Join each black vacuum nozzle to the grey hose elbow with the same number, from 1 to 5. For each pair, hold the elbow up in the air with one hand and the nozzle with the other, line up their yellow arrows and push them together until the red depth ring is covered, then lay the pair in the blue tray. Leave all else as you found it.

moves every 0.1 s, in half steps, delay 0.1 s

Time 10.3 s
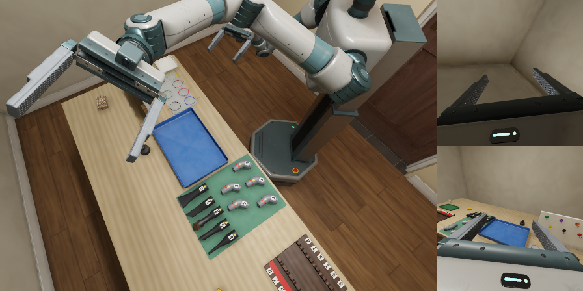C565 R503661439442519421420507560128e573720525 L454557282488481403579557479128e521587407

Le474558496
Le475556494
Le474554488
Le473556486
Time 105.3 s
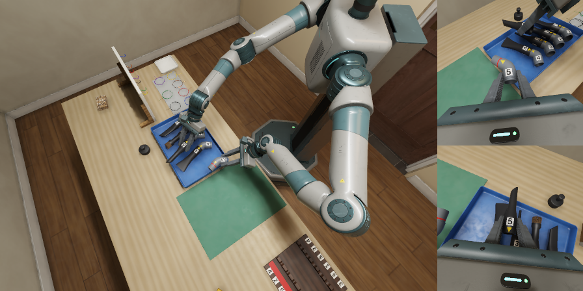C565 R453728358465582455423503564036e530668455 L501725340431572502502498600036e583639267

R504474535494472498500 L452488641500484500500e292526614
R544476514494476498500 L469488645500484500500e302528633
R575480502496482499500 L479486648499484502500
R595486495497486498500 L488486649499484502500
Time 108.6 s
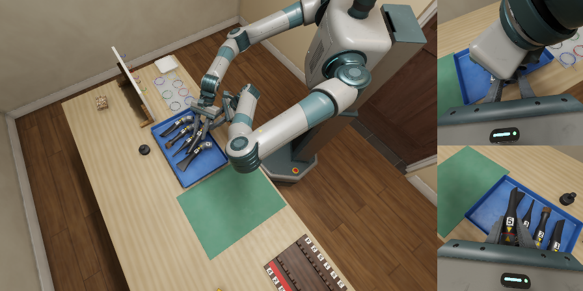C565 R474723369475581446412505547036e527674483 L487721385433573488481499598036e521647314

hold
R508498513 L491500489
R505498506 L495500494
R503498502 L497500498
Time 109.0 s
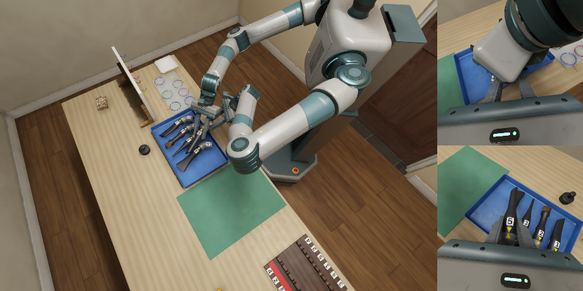C565 R474723370475581446412505547036e527674483 L487721384433573488481499598036e521647313

R502498501 L499500502
R502498501
hold
R502496501
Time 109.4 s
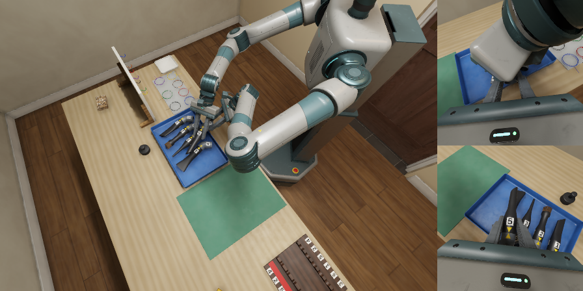C565 R474723369476581447412505547036e527674482 L487722384433573486479500598036e520647315

hold
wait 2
L503498502497500500518
hold
hold
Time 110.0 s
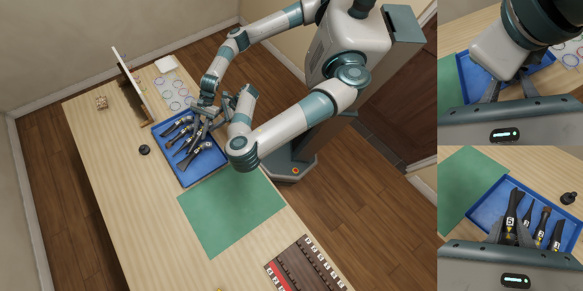C565 R474723369476581447412505547036e526674482 L487722384433572485479501598054e520648315

L503498502500500500500
L506496502
L521490505498498499500
L541482505
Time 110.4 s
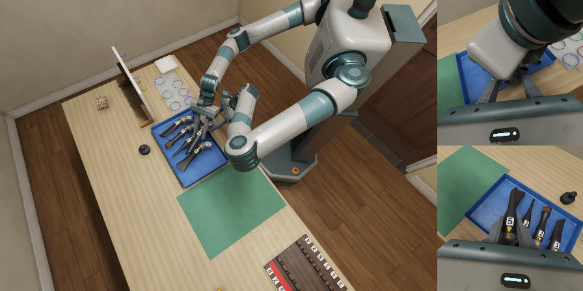C565 R474723369476582447412505547036e526674482 L488721384433573485479501598054e520648315

R499498502 L556472494495496496500
R494498501 L563466474496496495500
R487498498 L542468434e536472440
R483498493 L517472398498498499500e569460394
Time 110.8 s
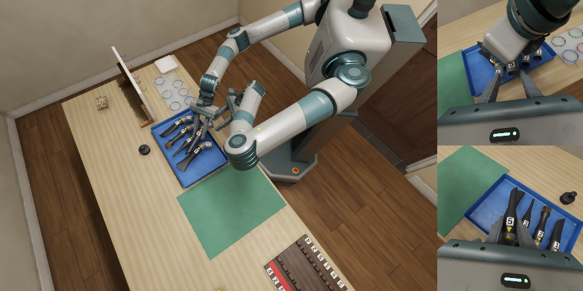C565 R473723369477582447412505547036e526674481 L495718383434573483477503597054e519647316

R485500484499502502500 L493478369
R492504474499504502500 L483480357502500501500
R501508461496506502500 L481482353502502501500
R511514451495510504500 L478480353502502504500
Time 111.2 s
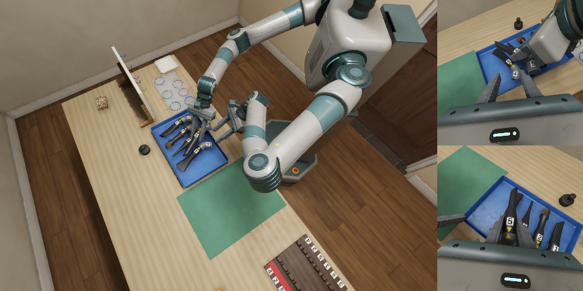C565 R471724366476581447412505548036e526673478 L494715362435574482477503597054e533641297

R517516443493512503500 L478480353
R519518440495514504500 L476480352502502504500
R519518437495512504500 L478480353
R520518438495512504500 L477480358
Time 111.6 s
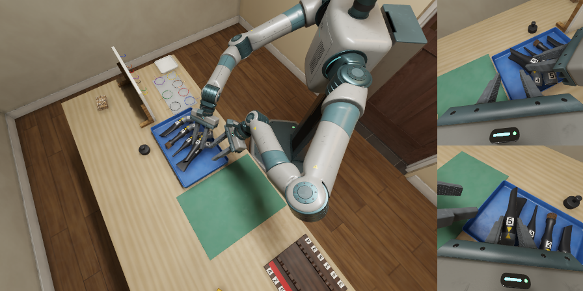C565 R473727357471579446415506553036e528675471 L490712339434573484478502598054e559637276

R520520438493512503500 L482482381500502503500
R519518440493512503500 L487484409
R516526447495512504500 L493490445
R516534457
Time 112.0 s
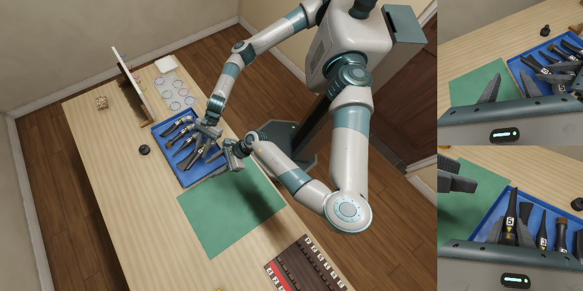C565 R475731347467578446419506558036e532678463 L487710320433572485479501598054e582636267

R509546474498506503500
R507554487
R504552498
R504542501
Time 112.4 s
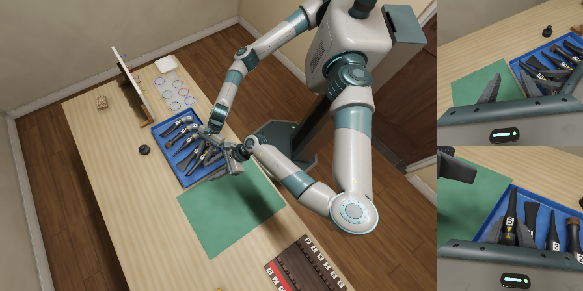C565 R476738342464576446421506561036e535681457 L487710318433572485479501598054e585636266

R504530501
R503522502
R502514501
R502508501
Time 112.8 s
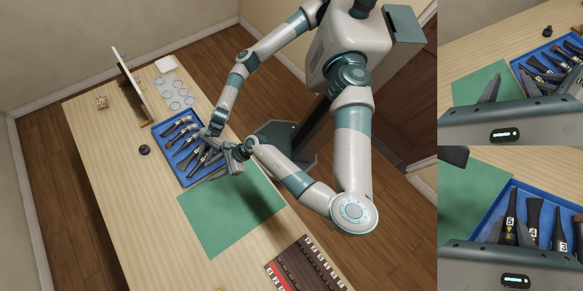C565 R477744342464576446421506561036e537684455 L487710318433572485479501598054e585636266

Re500494493
R503500502
hold
hold
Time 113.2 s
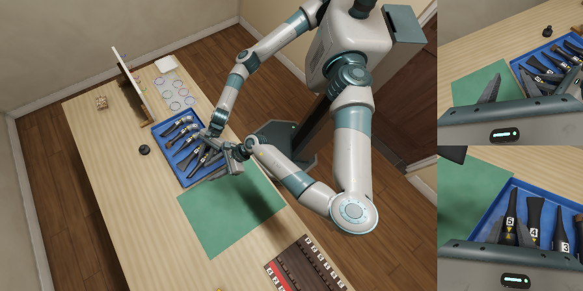C565 R477745342464576446421506561036e538684455 L487710318433572485479501598054e585636266

hold
R503498502498500499511
hold
hold
R502498501500500500500
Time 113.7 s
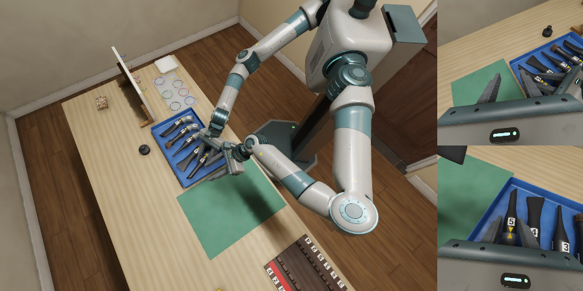C565 R477745342464576446421506561047e537684455 L487710318433572485479501598054e585636266

R502484504
R504464505
R506430509
R511394513
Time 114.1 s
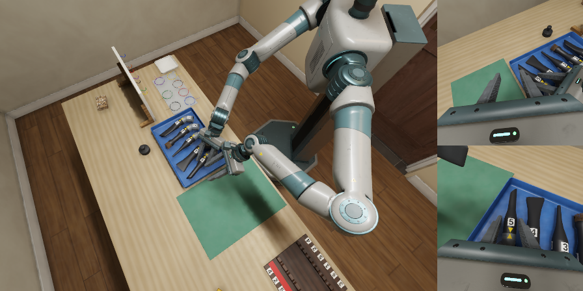C565 R477744342464576446421506561047e537683456 L487710318433572485479501598054e585636266

R515368521
R522356531
R524368535500500500528
R524388532
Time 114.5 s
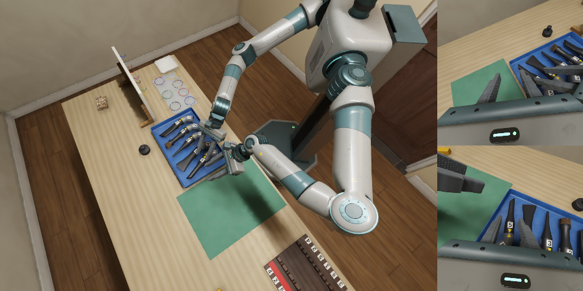C565 R478726345464576446421506561047e532677462 L487710318433572485479501598054e585636266

R518422526
R511456515
R507480507
hold
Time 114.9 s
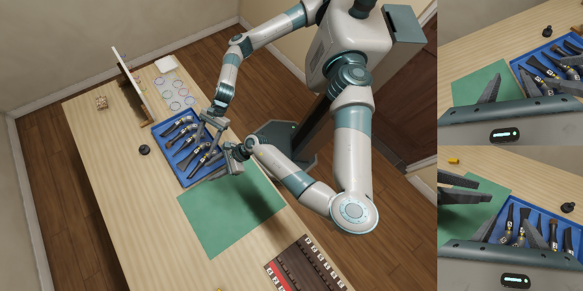C565 R481711349464576446421506561075e528671467 L487709318433572485479501598054e585636266

hold
hold
hold
hold
